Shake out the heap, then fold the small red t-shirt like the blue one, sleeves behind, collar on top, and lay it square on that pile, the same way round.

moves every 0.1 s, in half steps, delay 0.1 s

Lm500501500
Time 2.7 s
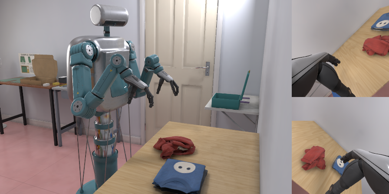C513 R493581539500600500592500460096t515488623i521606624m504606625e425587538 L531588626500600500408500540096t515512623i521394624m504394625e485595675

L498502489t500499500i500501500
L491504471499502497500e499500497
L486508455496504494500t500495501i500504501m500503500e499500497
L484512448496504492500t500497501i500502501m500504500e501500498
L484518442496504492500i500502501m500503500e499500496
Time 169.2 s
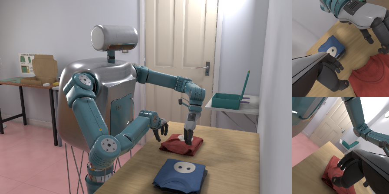C513 R519626547516594530545466583034t515522624i521571625m504572625e466602451 L553625534509597524536474590034t515478624i521429626m504428626e553573614

hold
R496500494 L498500495 B500500499
R496500494 L497500497 B501499498
R498500499500498500500 L499500504500498500500 B501499496
R502500507500496500500 L502500511 B500500494
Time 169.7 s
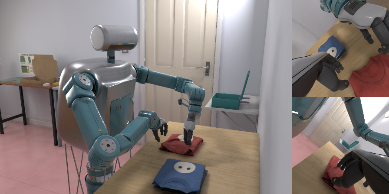C513 R519626546516594530545466582034t515522624i521571625m504572625e465601450 L553625533509597524536474590034t515478624i521429626m504428626e554573613

R502500511500496500500 L504500514500496500500 B499500491
R502500513500496500500 L504500518500496500500 B500500490
R504500514500494500500 L504500520500494500500 B500500488
R505500516500494500500 L507502523500494500500e500492525 B500500486
R504500520500494500500 L507500528500494500500 B500500485
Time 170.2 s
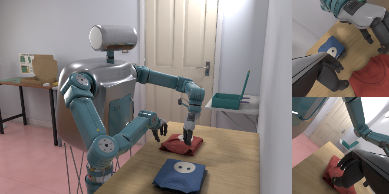C513 R519627546516594530545466583034t515522624i521571625m504572625e463601451 L553625533509597524536474590034t515478624i521429626m504428626e555572613

R503498522500492500500 L509498530500492500500 B500500483
R505500523500492500500 L508500532500492500500 B500500482
R505500523500492500500 L508502532500492500500 B500500481
R504500525500492500500 L509500535500492500500 B500500479
R505500527500490500500 L510500537502490501500 B500500478
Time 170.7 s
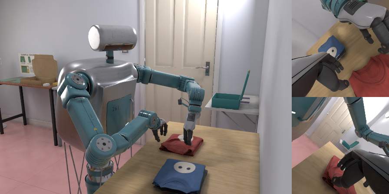C513 R519626546516594530545466583034t515522624i521571625m504572625e461601453 L553625533509597524535474590034t515478624i521429626m504428626e558571614

R507500528500490500500 L510500539502490501500 B500500478
R507500528502490501500 L509500541500490500500 B500500477
R505500529500490500500 L509500541500490500500 B500500477
R505500529500490500500 L511500542500490500500 B500500476
R507500530500490500500 L511500542500490500500 B500500476
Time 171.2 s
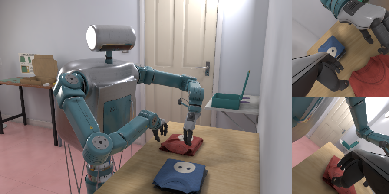C513 R519626546516594530544466583034t515522624i521571625m504572625e458600456 L553625534509597524535474590034t515478624i521429626m504428626e561570614

R507500530500490500500e527492514 L509500541500490500500 B500500476
R505500529500490500500 L509500541500490500500 B500500477
R505498527500490500500 L510500539500490500500 B500500477
R505500527500490500500 L510500539500490500500 B500500478
R505500527500490500500 L510500539500490500500 B500500478
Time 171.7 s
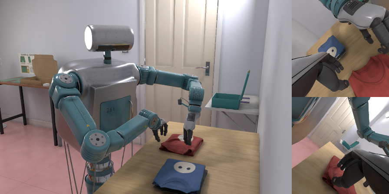C513 R519626547515594530544466583034t515522624i521571625m504572625e455599458 L553625534509597524535474590034t515478624i521429626m504428626e563569614

R506500525500492500500 L509500537502492501500 B500500479
R505500523500492500500 L507500534502492501500 B500500480
R505500523500492500500 L508500532500492500500 B500500482
R504500520500492500500 L509500530500492500500 B500500483
R504500520500494500500 L507500528500494500500 B500500485
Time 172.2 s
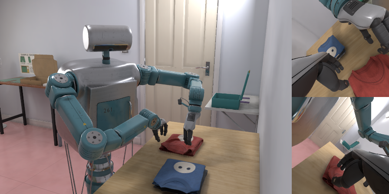C513 R519626547515594530544466583034t515522624i521571625m504572625e452598461 L553625534509597524535474590034t515478624i521429626m504428626e565566614

R502500518500494500500 L507500523500494500500 B500500486
R503500516500494500500 L505500521500494500500 B500500488
R502500511 L504500518 B500500489
R503500510500496500500 L504500514500496500500 B500500491
R501500509 L502500511 B500500494
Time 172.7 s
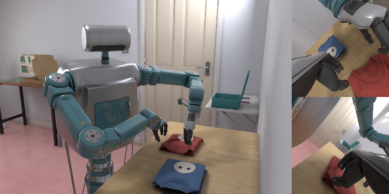C513 R519626547516594530544466583034t515522624i521571625m504572625e451598463 L553625534509597524535474590034t515478624i521429626m504428626e565565614

R502500507 L502500507 B500500496
L501500504 B500500497
hold
hold
hold
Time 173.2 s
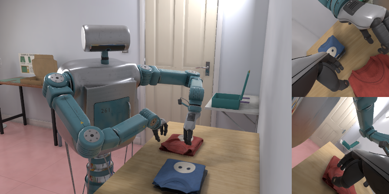C513 R519626547516594530544466583034t515522624i521571625m504572625e450598463 L553625534509597524535474590034t515478624i521429626m504428626e565564614

R503502503503500499500t500499500i500501500m500501500 L501504503i500499500
R504506508t500498500i500502500m500502500 L501510504503502499500t500502500i500498500m500499500
R507508511505498498500 L502514507
R509510511506498496500t500497500i500502500m500502500 L501516509504504499500t500502500i500498500m500498500
R509512511508498494500i500502500 L503518510505504498500
R507514511508498496500t500498500i500502500m500502500 L502520507505504498500t500502500i500498500m500498500
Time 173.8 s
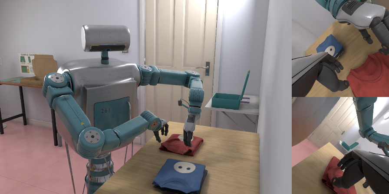C513 R520628549517592534543462582039t515520624i521574625m504574625e450601466 L553628536511596526537472588038t515479624i521427626m504427626e565565614

R508516509508498496500t500498500i500502500m500502500 L502520507505502498500
R507518511508498494500t500498500i500502500m500502500 L502522507505504498500t501502500i500498500m500498500
R506518508508498494500t500497500i500503500m500503500 L502522507505504498500t501502500m500498500
R506520506508498494500i500502500 L501524504505504498500
R504520506506498496500t500498500i500502500 L499524504
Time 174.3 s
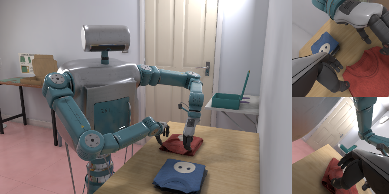C513 R522632552520589541539454580045t515517624i521577625m504577625e448605469 L554634538514594530539467586043t515482624i521424626m504424626e565567612

R502522505505498498500 L501522504t500501500
R502520505 L501520503
R503522503 L501522503
R501522503 L499520502
R501520503 L499518502
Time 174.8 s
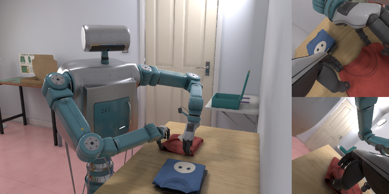C513 R523638553521587544538451579048t515516624i521578625m504578625e447608473 L554640539514594531539466585044t515483624i521424626m504424626e565569612

R499518502503500499500 L500516500
R500516500 L500514500
L500508500
hold
Rt500498500 Li500499500
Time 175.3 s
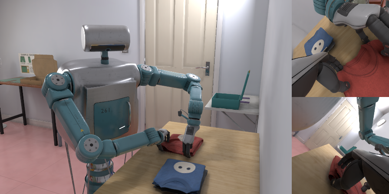C513 R523641553522587545537450578047t515517624i521578625m504578625e446609474 L554642539514594531539466585044t515483624i521425625m504424626e565570612

Rt500497500
Li500498500
R502506501t500502500i500498500m501499500 Lt500497500i500502500m500502500
R501506503t500509499i500494499m501496499 L501502503t500490499i500506499m500504499
R501508503t501518497i499488498m500493498 L503504503t501481497i500512498m500507498
R501506503t502527493i499482496m500490497 L503502503t502472492i499518496m500510497
R501502503t502525492i499483496m500490498 L501500503t502475492i499517496m500510498
R501502503t501516495m500491499 L501500503t501485495m500508499
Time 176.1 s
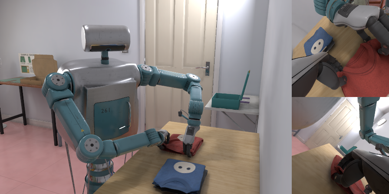C513 R523642554522587545537450578008t517542619i520561622m504568623e446610475 L554643539514594531539466585006t517458619i520441622m504434623e565570612

R501502503i500493499m500493500 L501502504t501494499m500506500
R501502503t500502501i500495500 Lt500499500i500504499m500503500
R501502503t500503500i500494499 L501504503t500499501i500504500m500503500
R501502504t500500501i500496499m500498500e508492494 L503504503t500502502i500502501m500501501
R502502505i500496500m500498501e509490492 L502504505t500498500i500505499m500502500
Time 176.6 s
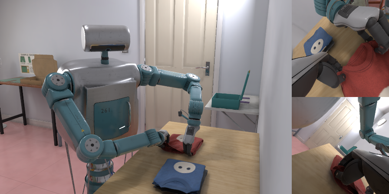C513 R524643555522587545537450578004t516542620i520560623m504562623e447610475 L554643540514594531539466585005t516459621i520441624m504439624e565570613

R503502503t500499501i500498500 Lt500498500i500504499m500502500
R501504503t500507498i500493498m500496499 L501502503t500493498i500507498m500504499
R501504503t501511496i500491497m500495498 L501502503i500507498m500504499
Rt501509497i500492498m500496499
Rt500507498i500493498 L501502503t500494498i500506498
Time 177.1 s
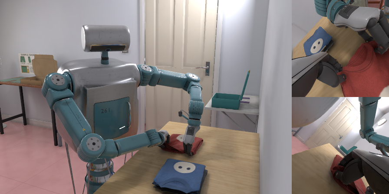C513 R524643555522586545537450578003t516541621i521559624m504559624e448609475 L555643541514594531539466585003t516459622i521442624m504441624e565570613

Rt501510497i500491497m500496499 Lt500492498i500507498m500503499
Rt501516493i500487495m500494497 Lt501484494i500513496m501506498
Rt502518492i499486494m501493497 Lt502481492i499515494m501507497
Rt502519491i499484494m501492497 Lt502480491i499516493m500508497
Lt502479490i499517493m500508497
Rt502520491
Ri499483493m500492497
Lt502478490i498517493m500508497
Rt502521491i499482493
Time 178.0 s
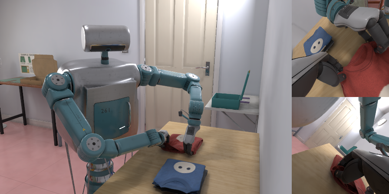C513 R524643555522586545537450578001t517542622i521559625m504558624e448609475 L555643541514594531539466585000t517459622i521443625m504444624e565570614

Rt502521490m500491496
Lt502477489i500518492
Rt501522489
hold
Ri497481492m501491496 Lm501508496
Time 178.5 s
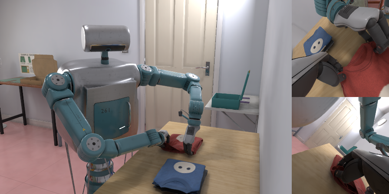C513 R524643555522586545537450578001t517542622i522559625m504558624e448609475 L555643541514594531539466585000t517459622i522444625m503444624e565570614

Li498518492
hold
R502502501i501481492
hold
hold
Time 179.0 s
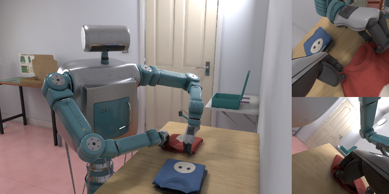C513 R524643555522586545537450578001t517542622i521559625m504558624e448609475 L555643541514594531539466585000t517459622i523444625m504444624e565570614

hold
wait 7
R499498502 L501498503
R501492503 L501494503
R501486504497500501500 L501488503
R502482505 L501484503
